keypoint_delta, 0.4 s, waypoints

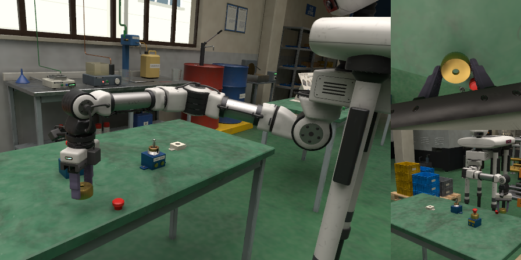R -267 382 695, 0 100 0, 15 0 99, 53. Base. Camera 446, 2 28 96, 100 -8 0

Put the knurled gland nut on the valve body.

R539441590507500507493501489 B500500500
